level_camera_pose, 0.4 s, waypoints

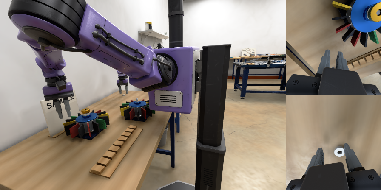R -204 341 1263, 1 100 -1, -99 1 16, 52. L -334 214 522, 0 100 0, 88 0 47, 19. Base. Camera 1231, -2 29 96, 100 7 0
R449585566501600499401501516052 L417554381500600500588500547019 B500500500

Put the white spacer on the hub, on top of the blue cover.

R447588572500600500401500511052 L417554380500600500588500548019
